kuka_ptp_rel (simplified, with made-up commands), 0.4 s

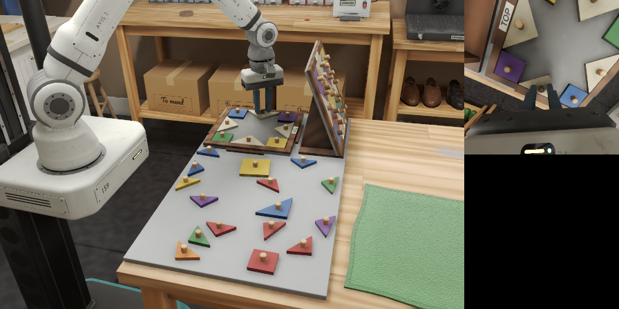R joints -45 36 102 0 42 100, 445 383 942, 0 0 -100, -82 -57 0, 22. Torso joints 538. Base. Camera 752 -755 1504, -29 80 -52, 95 31 -5

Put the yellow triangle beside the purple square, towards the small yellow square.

PTP_REL {A1 1.02, A2 -3.57, A3 2.52, A4 0.04, A5 0.99, A6 -3.71}
